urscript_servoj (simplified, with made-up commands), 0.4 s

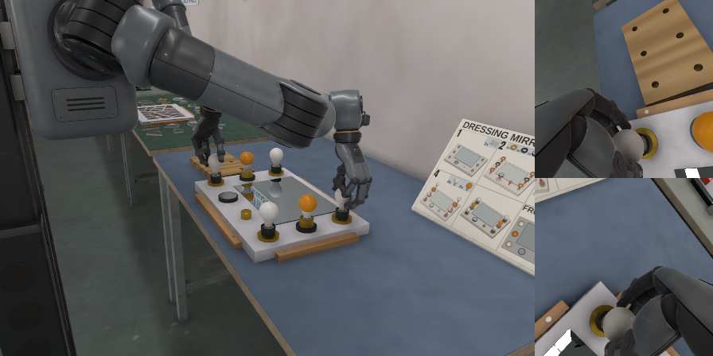R joints 57 35 -65 81 60 -95 135, 605 -117 103, -13 39 -91, 11 -91 -40, 43, tips 17 16 124, 26 76 125, 6 75 125, -13 40 66. L joints 112 67 -147 134 82 -48 -173, 394 259 109, 10 -38 -92, 38 -84 39, 42, tips 16 -17 124, 26 -75 125, 6 -75 125, -13 -40 66. Torso joints 739. Base. Camera 19 -869 507, 41 84 -36, 90 -44 1
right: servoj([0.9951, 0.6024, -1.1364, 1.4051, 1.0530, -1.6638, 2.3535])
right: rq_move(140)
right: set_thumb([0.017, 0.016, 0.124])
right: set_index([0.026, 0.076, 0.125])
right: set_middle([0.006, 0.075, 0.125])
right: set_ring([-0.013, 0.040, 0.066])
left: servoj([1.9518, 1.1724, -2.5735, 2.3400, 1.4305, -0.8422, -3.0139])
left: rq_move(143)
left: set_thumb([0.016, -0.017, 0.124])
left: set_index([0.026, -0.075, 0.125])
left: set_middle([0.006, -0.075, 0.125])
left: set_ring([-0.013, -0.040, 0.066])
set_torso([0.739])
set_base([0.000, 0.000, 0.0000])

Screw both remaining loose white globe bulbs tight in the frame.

right: servoj([0.9881, 0.5959, -1.1187, 1.4006, 1.0582, -1.6840, 2.4237])
right: rq_move(155)
right: set_thumb([0.017, 0.014, 0.124])
right: set_index([0.026, 0.070, 0.125])
right: set_middle([0.006, 0.067, 0.125])
left: servoj([1.9510, 1.1725, -2.5744, 2.3398, 1.4287, -0.8421, -3.0128])
left: rq_move(156)
left: set_thumb([0.016, -0.016, 0.124])
left: set_index([0.026, -0.071, 0.125])
left: set_middle([0.006, -0.071, 0.125])
set_base([0.000, 0.000, -0.0002])
